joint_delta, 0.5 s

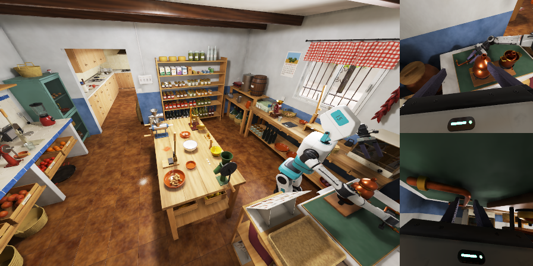R joints 77 14 -103 38 -21 53 -91, 637 23 35, 10 84 -53, -99 12 0, 44. L joints -13 113 65 135 -70 67 -135, 384 170 399, 68 -34 -65, -44 -90 0, 128. Torso joints 372. Base. Camera 174 -1532 1172, -67 50 -55, 59 81 1

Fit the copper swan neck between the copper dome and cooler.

R500500500501500500500456
